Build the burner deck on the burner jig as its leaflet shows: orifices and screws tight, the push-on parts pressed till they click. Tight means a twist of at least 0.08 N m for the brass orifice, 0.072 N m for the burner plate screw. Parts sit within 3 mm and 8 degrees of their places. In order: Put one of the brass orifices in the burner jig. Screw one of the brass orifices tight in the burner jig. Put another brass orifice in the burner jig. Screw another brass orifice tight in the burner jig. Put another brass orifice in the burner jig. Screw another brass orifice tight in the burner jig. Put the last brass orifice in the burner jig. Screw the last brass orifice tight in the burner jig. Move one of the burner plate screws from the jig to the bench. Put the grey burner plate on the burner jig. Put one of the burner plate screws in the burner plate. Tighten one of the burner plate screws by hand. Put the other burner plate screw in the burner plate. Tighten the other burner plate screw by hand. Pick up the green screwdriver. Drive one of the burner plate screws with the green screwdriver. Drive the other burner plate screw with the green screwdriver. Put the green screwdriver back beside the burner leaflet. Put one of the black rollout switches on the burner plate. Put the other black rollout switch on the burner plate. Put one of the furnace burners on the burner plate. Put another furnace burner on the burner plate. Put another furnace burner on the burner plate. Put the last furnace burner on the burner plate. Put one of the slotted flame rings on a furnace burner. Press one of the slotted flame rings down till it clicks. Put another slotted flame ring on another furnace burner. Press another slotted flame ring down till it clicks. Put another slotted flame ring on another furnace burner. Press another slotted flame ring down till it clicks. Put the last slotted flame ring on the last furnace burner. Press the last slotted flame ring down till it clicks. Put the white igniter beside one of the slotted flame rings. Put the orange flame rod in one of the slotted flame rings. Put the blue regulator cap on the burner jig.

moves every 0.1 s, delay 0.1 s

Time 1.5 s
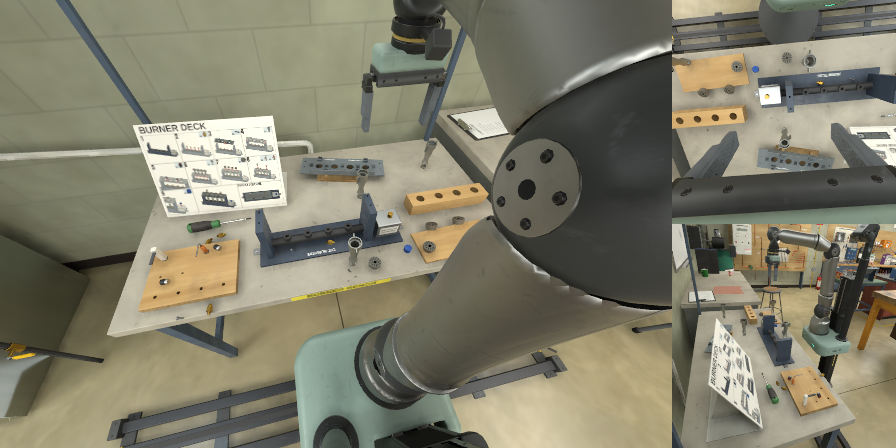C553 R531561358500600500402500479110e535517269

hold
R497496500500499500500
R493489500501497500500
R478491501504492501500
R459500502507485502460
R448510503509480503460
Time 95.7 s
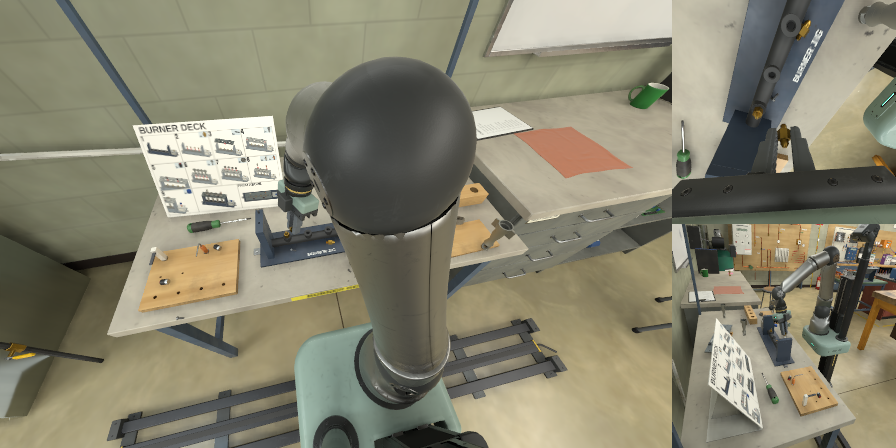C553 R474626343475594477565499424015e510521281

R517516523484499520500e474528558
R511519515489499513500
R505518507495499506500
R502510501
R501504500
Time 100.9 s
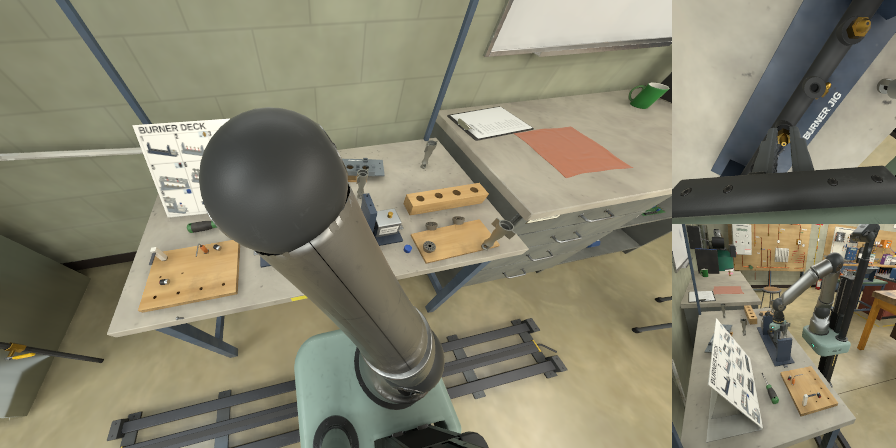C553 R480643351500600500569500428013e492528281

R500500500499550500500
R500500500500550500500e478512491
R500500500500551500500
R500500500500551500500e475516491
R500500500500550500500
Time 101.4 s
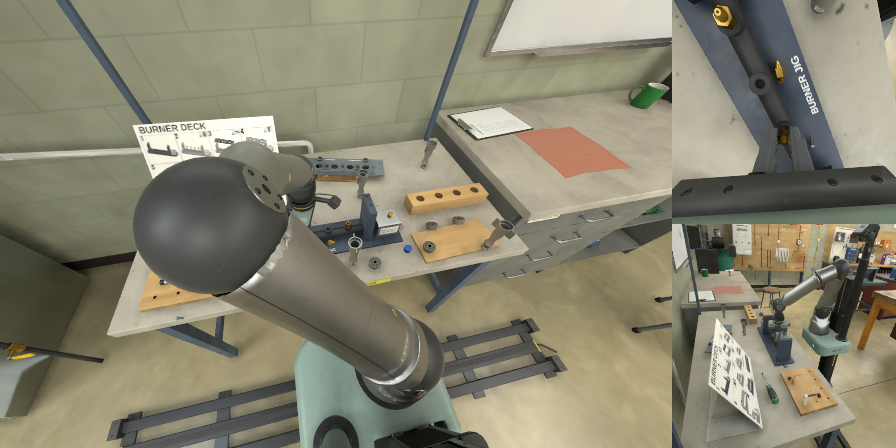C553 R480643351500600500479500402013e481534276

R500500499500550500500e475519491
R500500499500551500500
R500500499499551500500e476522493
R500500499499551500500
R500500499500550500500e478523493
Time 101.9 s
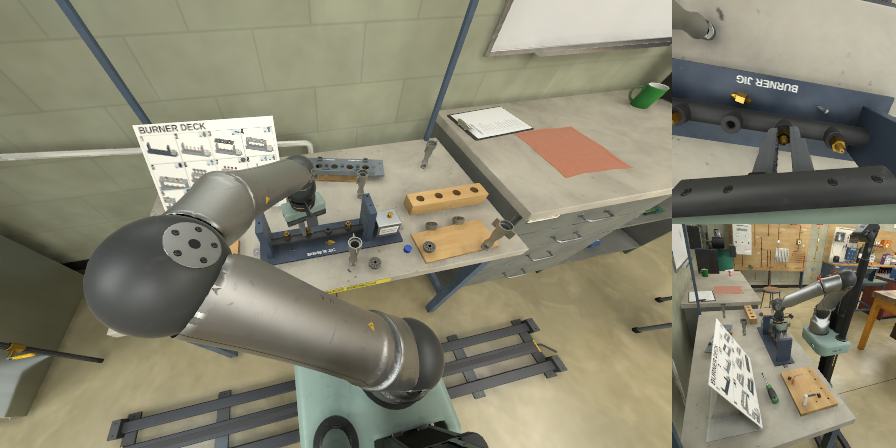C553 R480643351500600500407500463013e467545271

R500500499500550500500
R500500499499551500500e480524496
R500499499500551500500
R499499499500546500500
R499499499500539500500e488518499
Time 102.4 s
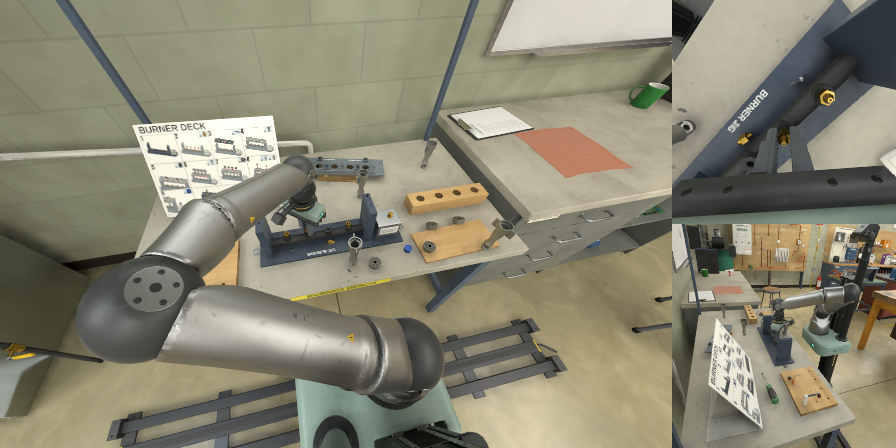C553 R480643351500600500417500556013e456558268

R499499499500527500500
R499499499500512500500
hold
hold
R499499499499499501510
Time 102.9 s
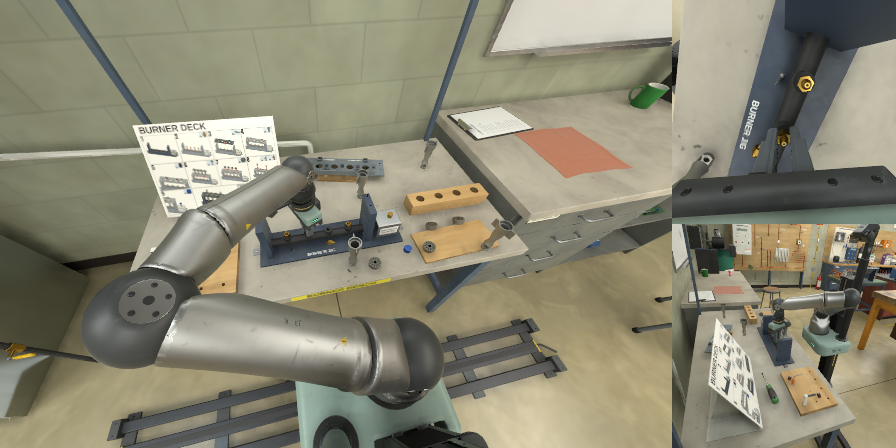C553 R480643351500600500440500580013e452563267

R499499499499499501509
hold
hold
R500501500500497500500
R500501500500485500500
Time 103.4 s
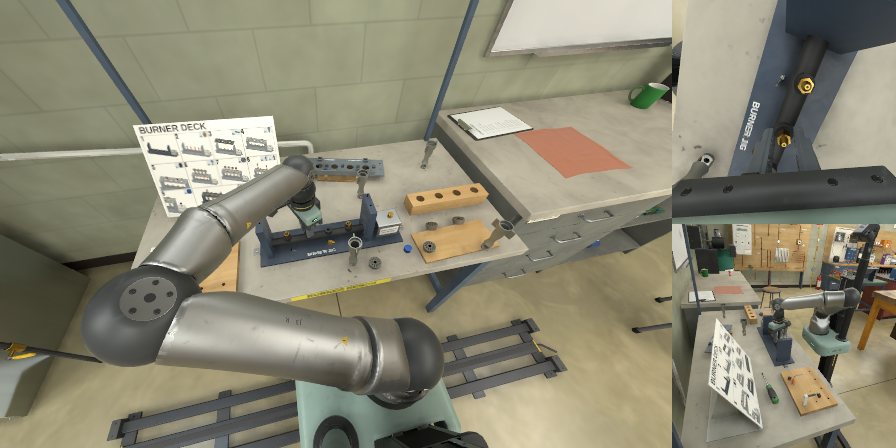C553 R480643351500600500439500579022e452563268

R501500500500471500500e507489500
R501499500501459500500
R500500500500451500500e516478501
R500500500500448499500
R500500501500447500500e519477504
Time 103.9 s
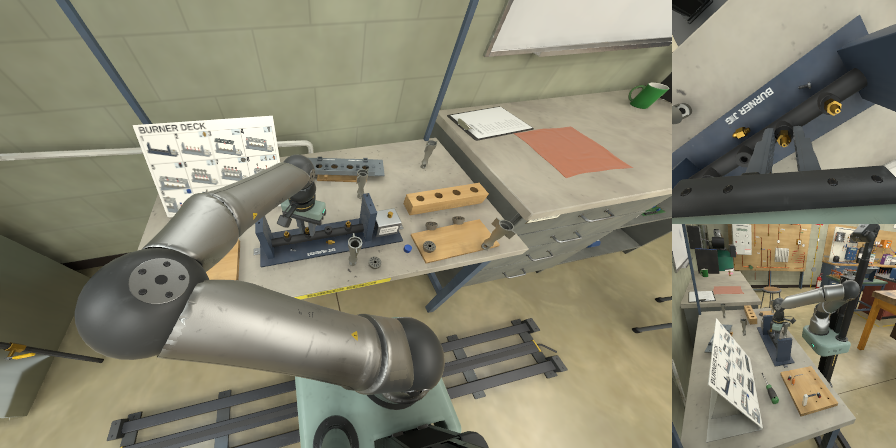C553 R480643351500600500402500521022e458555268

R500499500500448500500
R500500500500448500500e522477506
R500500500500448500500
R500500500500448500500e523479507
R500499500500448500500
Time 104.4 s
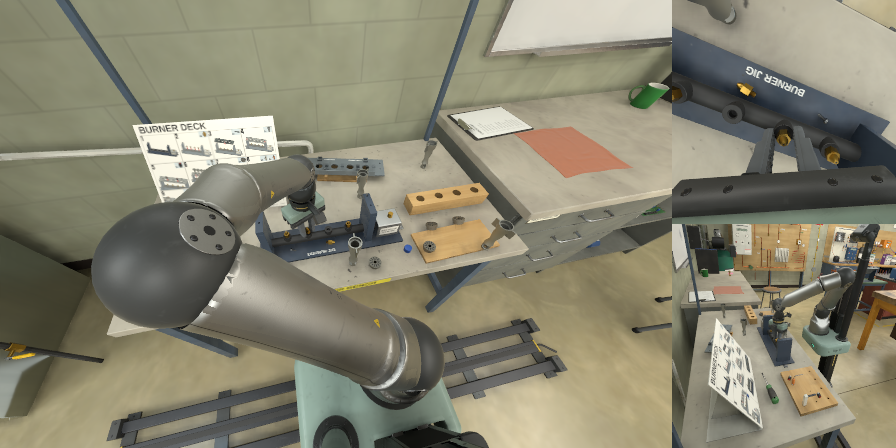C553 R480643351500600500431500428022e470542272

R500500500500448500500e524482508
R500500500500447500500
R500500500500448500500e523485509
R500499500500448500500
R500500500500448500500e521489508
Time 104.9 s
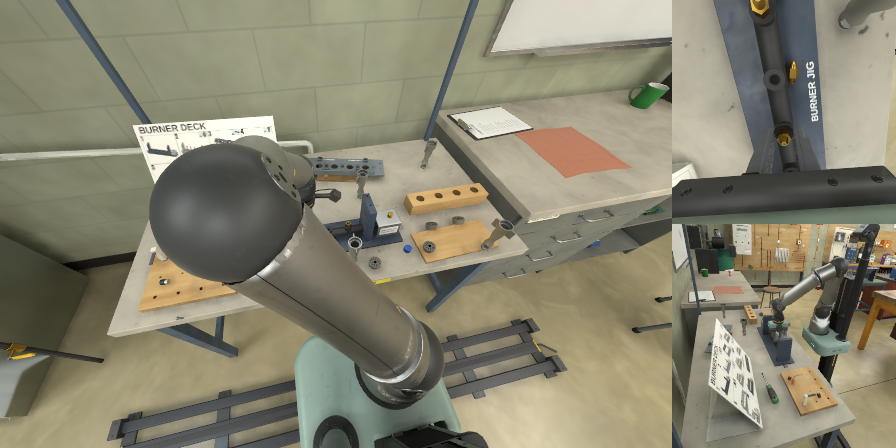C553 R480643351500600500525500403022e483532277

R500500500501448500500
R500500500500448500500e519492508
R500500500500448500500
R500500500500449500500
R501499500500455500500
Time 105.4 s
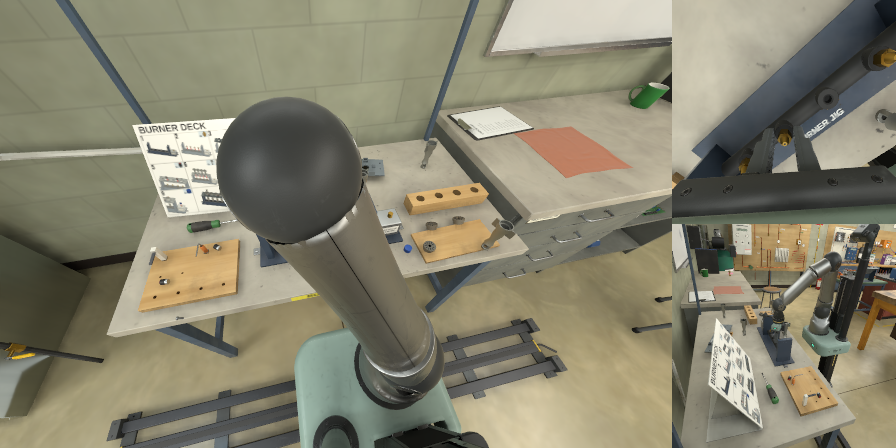C553 R480643351500600500595500469022e495527282

R500500500500465500500e519494510
R499500500500480500500
hold
hold
R500500500500500501478
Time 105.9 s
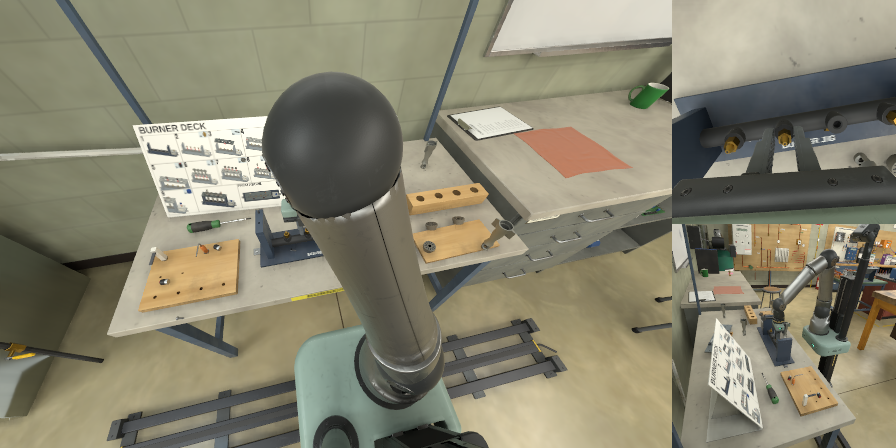C553 R480643351500600500599500513022e502525286

hold
R499500500500500500500
hold
R500500500500503500500
R500500500500515500500e503499502
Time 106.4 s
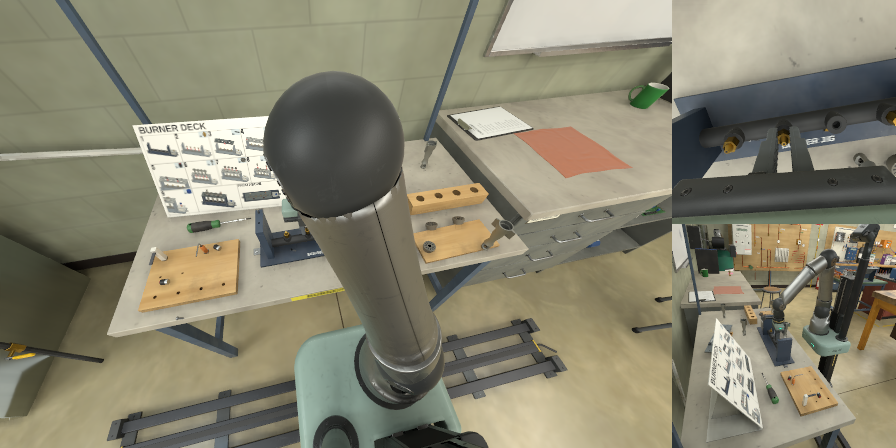C553 R480643351500600500599500512013e502525286

R499500500500529500500
R499500499500542500500
R499500499500549500500
R500500500499552500500
R500500500500553500500e486505493
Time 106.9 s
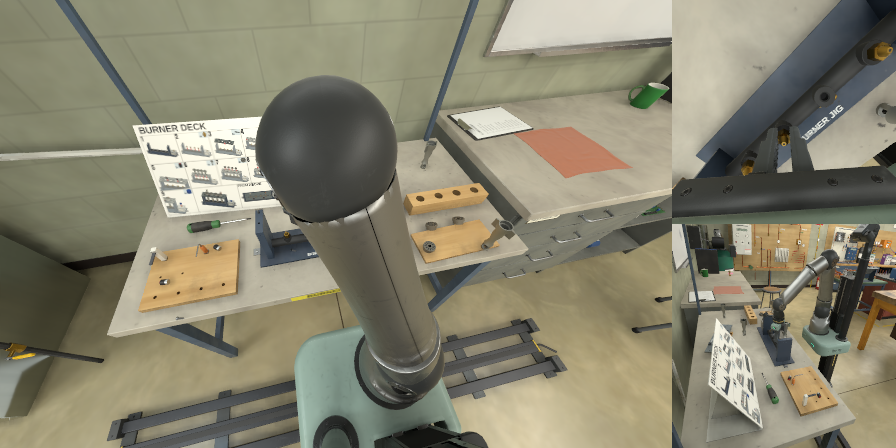C553 R480643351500600500584500445013e501525285

R499500500500553500500
R499500499500552500500e484506492
R499500500500552500500
R499500500500552500500e481507492
R500500500500552500500
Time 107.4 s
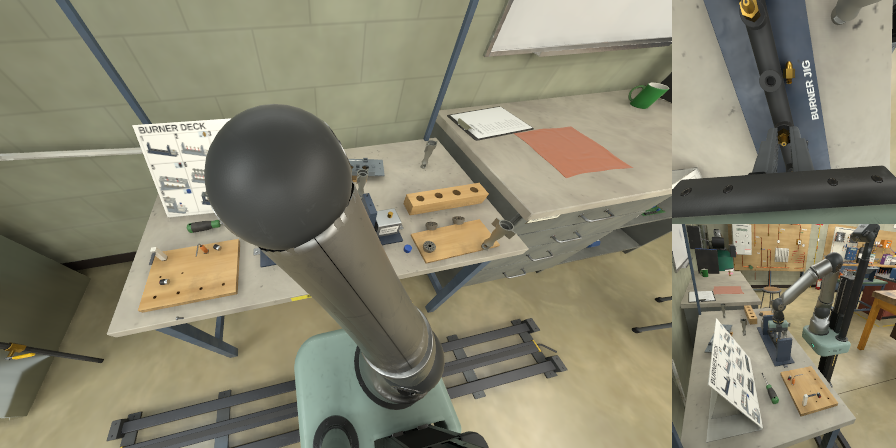C553 R480643351500600500497500400013e493528281

R499500500500553500500e479510490
R499500500500553500500
R499500500500552500500e476514489
R500500500500552500500
R500500500500552500500e474517490
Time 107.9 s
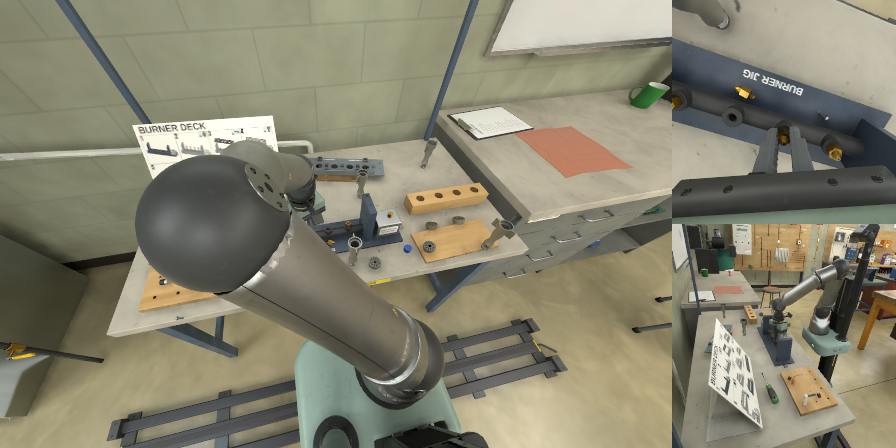C553 R480643351500600500414500450013e481534276

R500500500500552500500
R500500500500552500500e474520491
R500500500500552500500
R500500500500551500500
R500500500500545500500e480521493
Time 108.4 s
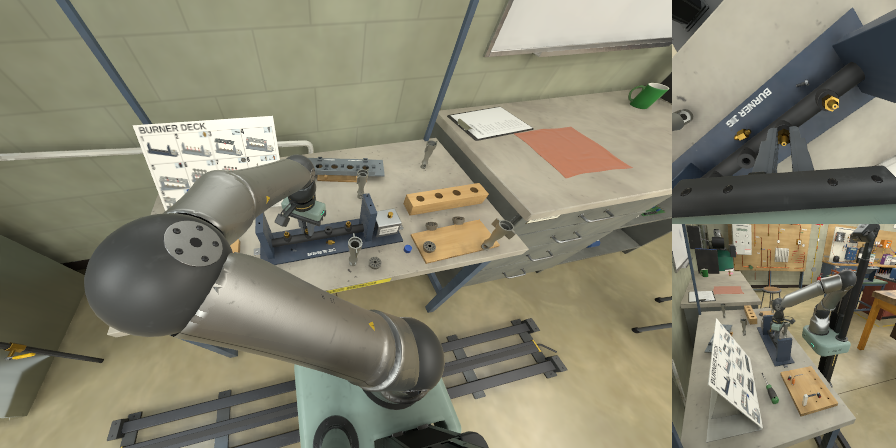C553 R480643351500600500411500546013e467544271

R500500500500536500500
R500500500500520500500
R500500500500506500500
hold
hold
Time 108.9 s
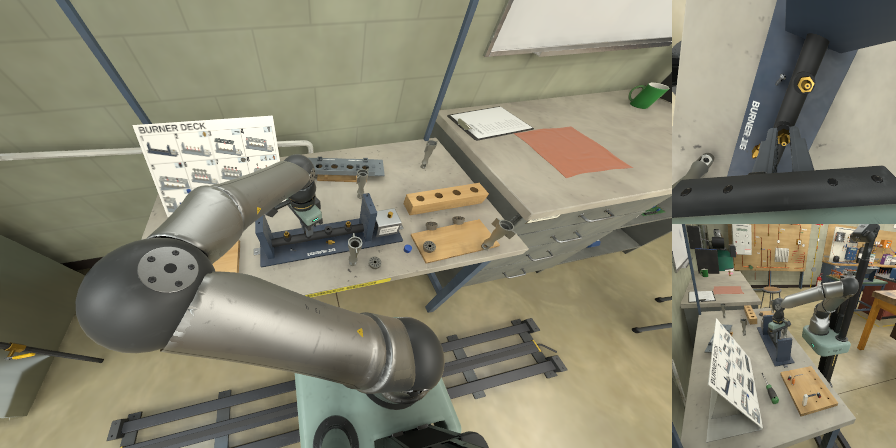C553 R480643351500600500440500580013e461551269

R500500500500500500510
R500500500500500500509
hold
hold
R500500500500492500500
R500500500500478500500
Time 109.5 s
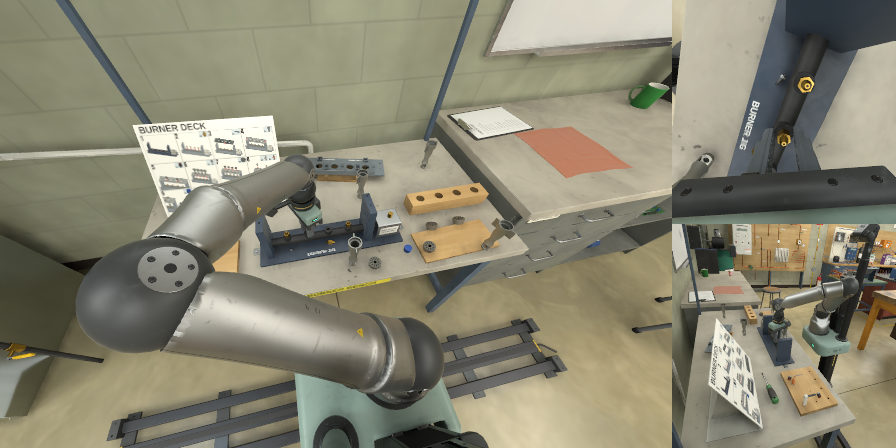C553 R480643351500600500440500580022e461551269

R500500500500464500500e513485503
R500500500500454500500
R500500499500449500500
R500499500500448500500e523479506
R500499500500448500500
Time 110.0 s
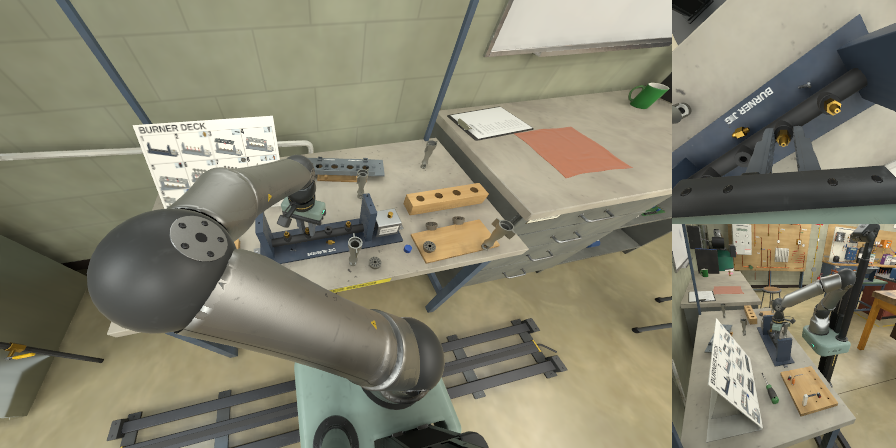C553 R480643351500600500402500521022e470542272

R500500500500448500500e524483508
R500500500500447500500
R500500500500448500500e523485509
R500499500500448500500
R500500500500448500500
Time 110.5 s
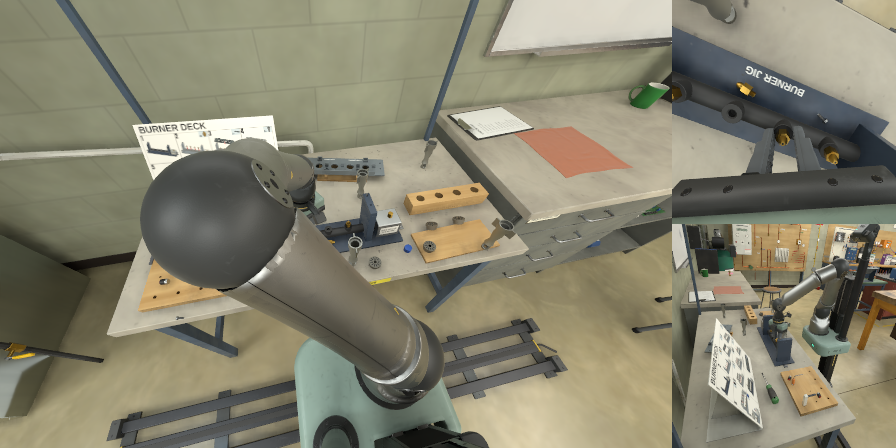C553 R480643351500600500431500428022e483532277

R500500500500448500500e520491509
R500500500500448500500
R500500500500448500500e517493508
R501500500500448500500
R500500500500448500500e514495506
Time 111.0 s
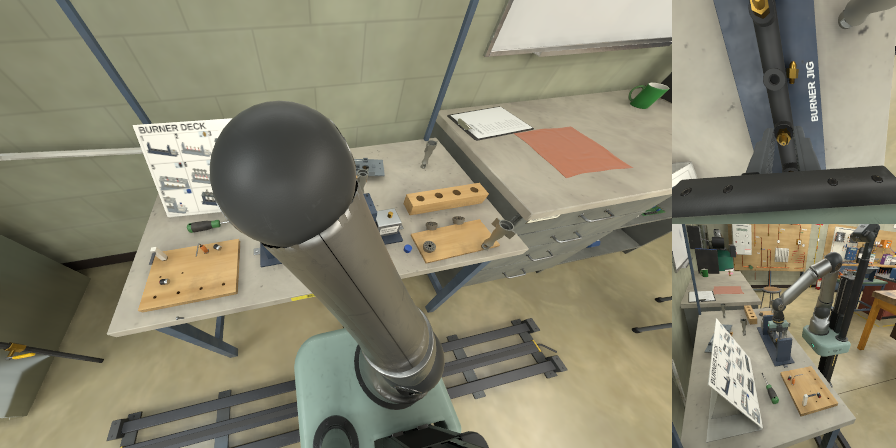C553 R480643351500600500524500403022e494527282

R500500500500448500500
R499500500500448500500
R500500500500448501500e511496505
R500499500500452501500
R500500500500459500500
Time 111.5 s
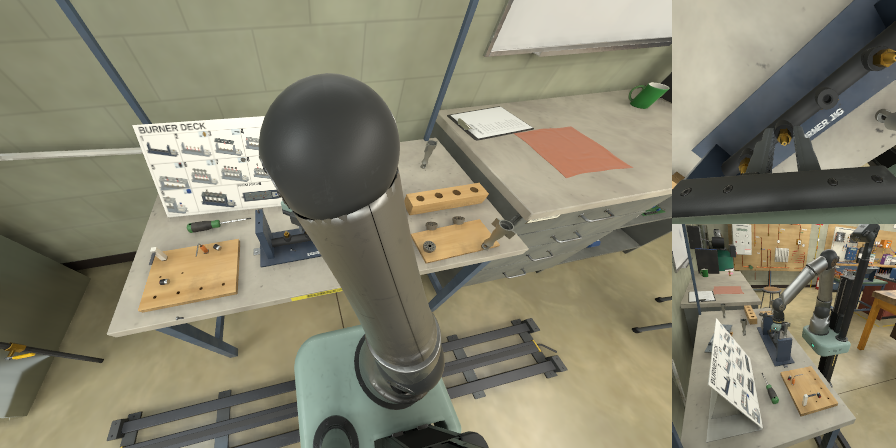C553 R480643351500600500595500469022e502525286

R500500500500471500500
R500500500500487500500
hold
hold
R500500500500501500478
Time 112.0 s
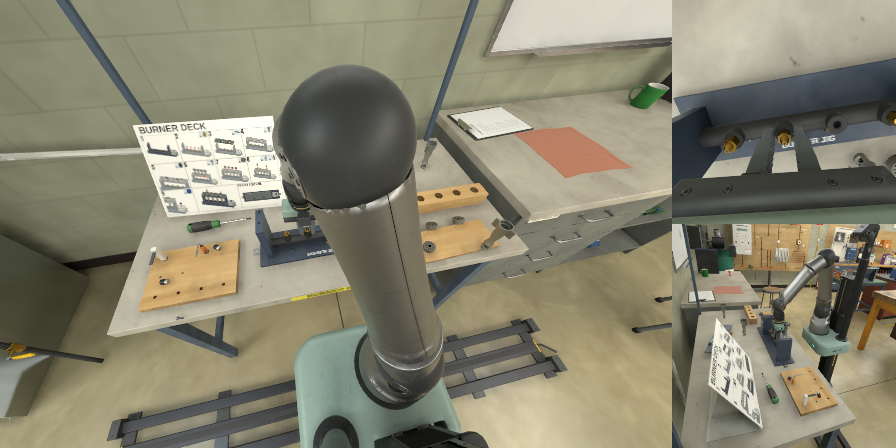C553 R480643351500600500599500513022e504524288

hold
hold
hold
R499500500500502500500
R499500500500515500500
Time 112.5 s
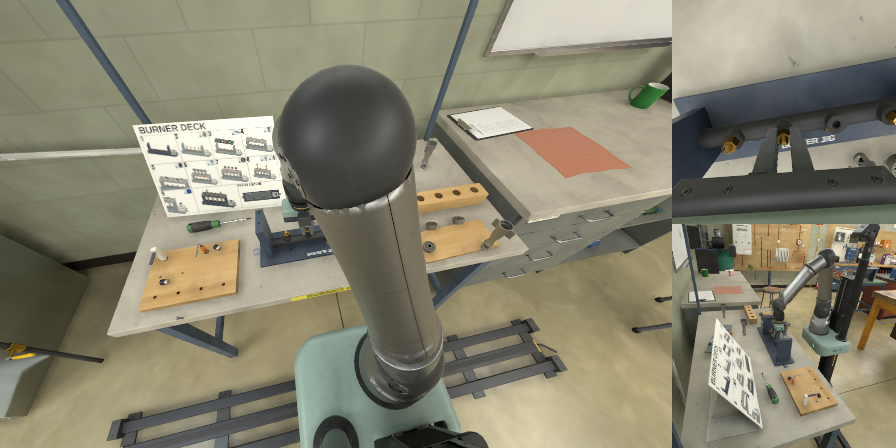C553 R480643351500600500599500512013e504524288

R500500500500530500500
R500500500500542500500
R500500500500549500500
R499500500500551500500e488503493
R499500500500552500500
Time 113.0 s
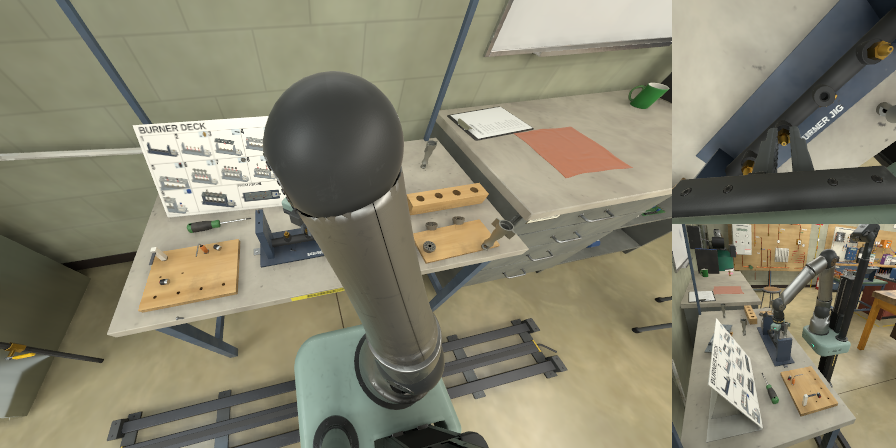C553 R480643351500600500583500445013e502525286

R500500500500552500500
R500500500500552500500e486504493
R500500500500553500500
R500500500500553500500e482506491
R500500500500552500500
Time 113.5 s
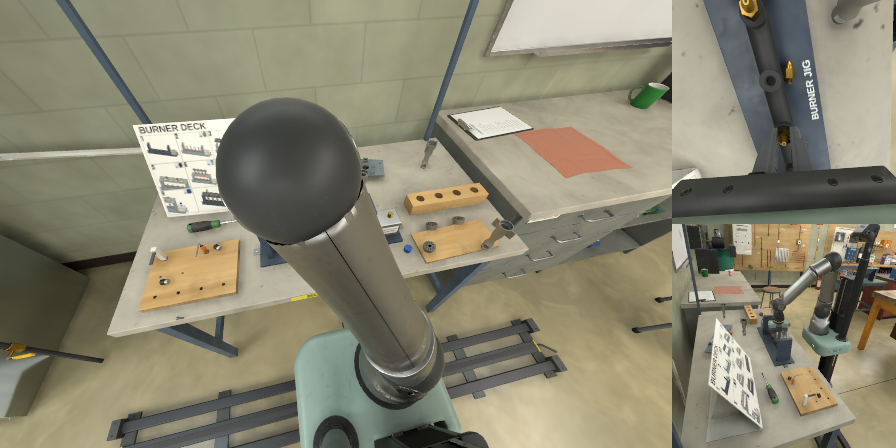C553 R480643351500600500497500400013e494527282

R500500500500552500500e480509490
R500500500500552500500
R500500500500552500500
R500500499500553500500e476514490
R500500499500553500500
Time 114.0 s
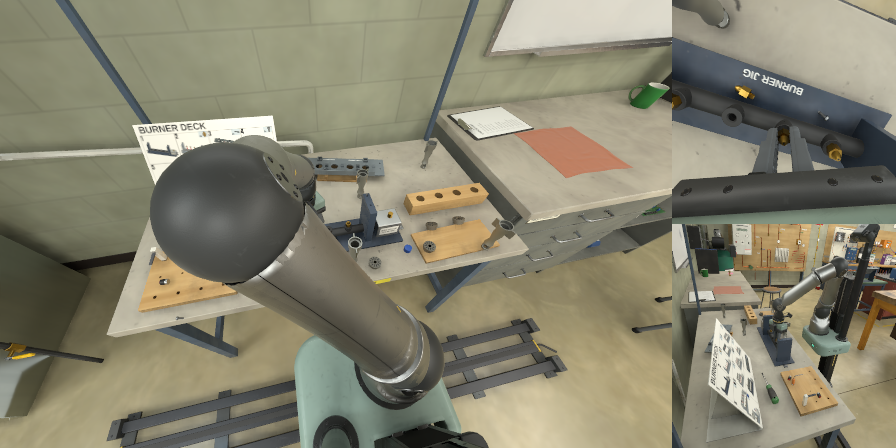C553 R480643351500600500414500450013e484532277

R500500499500552500500e474518490
R500499499500552500500
R500499499500552500500e475521491
R500499499500551500500
R500499499500545500500
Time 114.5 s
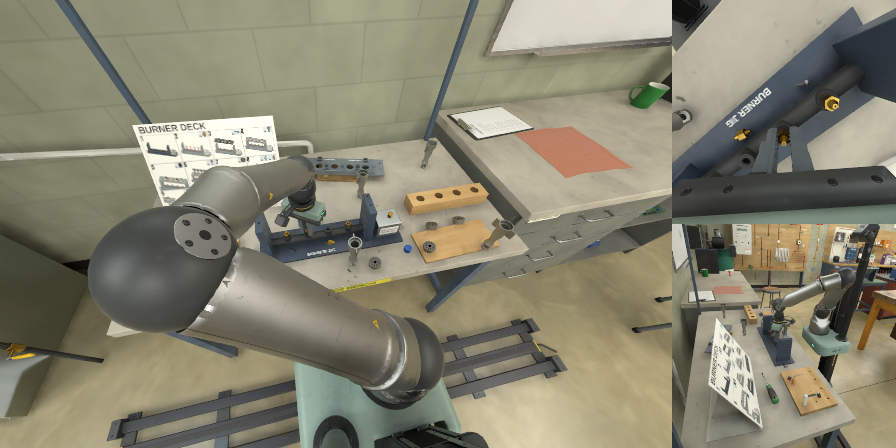C553 R480643351500600500412500547013e469542271

R499499499500535500500e484516496
R499499500500520500500
hold
hold
R499499500500500500510
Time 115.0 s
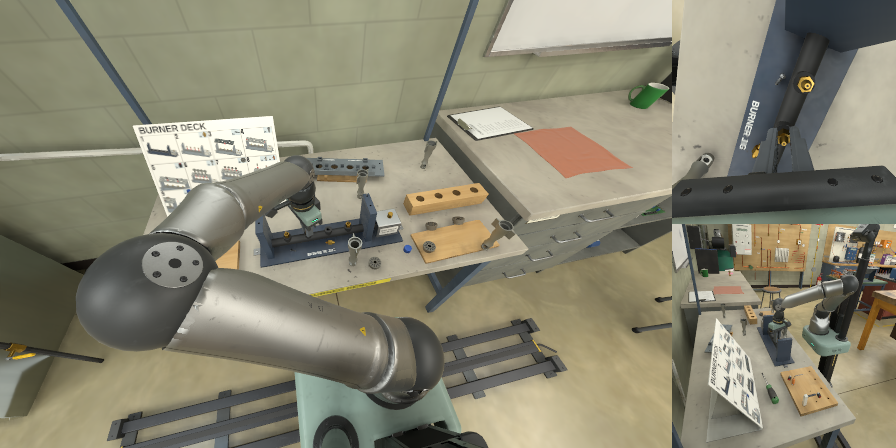C553 R480643351500600500440500580013e462550269

R499499500500500500509
hold
hold
R501501500500497500500
R501501499499484500500
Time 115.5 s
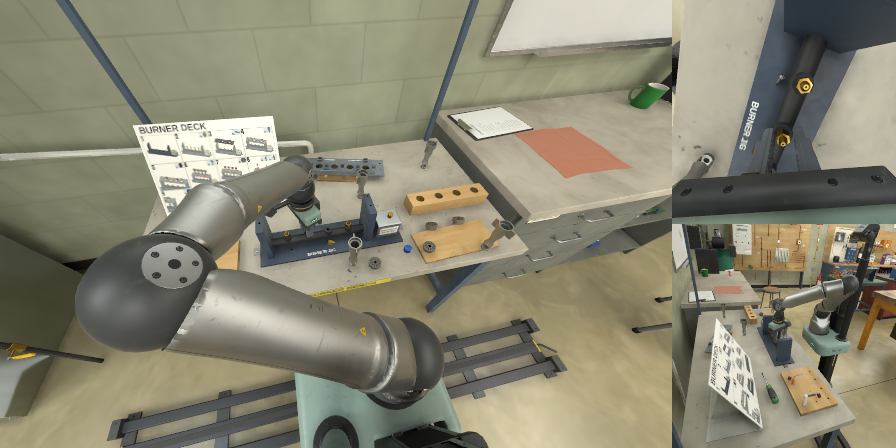C553 R480643351500600500439500580022e462549269

R501500500499470500500e513487504
R500499500500459501500
R500500500500451500500e522479506
R500500500500448500500
R499500500500448500500e524481508
